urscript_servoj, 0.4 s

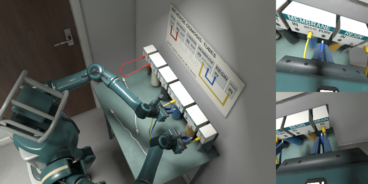R joints 122 51 -125 103 -123 46 70, 624 -267 243, 80 1 -59, 1 -100 -1, 12. L joints 106 -5 -110 69 -123 66 89, 642 -79 219, 81 2 -59, 3 -100 0, 12. Torso joints 398. Base. Camera 191 -608 1339, 25 52 -82, 90 -43 0
servoj([2.1333, 0.8899, -2.1746, 1.7976, -2.1429, 0.8014, 1.2185]) # right
rq_move(227) # right
servoj([1.8485, -0.0870, -1.9146, 1.1962, -2.1470, 1.1540, 1.5509]) # left
rq_move(227) # left
set_torso([0.398])
set_base([0.000, 0.000, 0.0000])

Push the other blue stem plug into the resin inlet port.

servoj([2.1355, 0.8801, -2.1828, 1.7849, -2.1385, 0.7892, 1.2195]) # right
rq_move(255) # right
servoj([1.8249, -0.0994, -1.9238, 1.1533, -2.1580, 1.1283, 1.5381]) # left
rq_move(254) # left
set_base([0.000, 0.000, 0.0001])
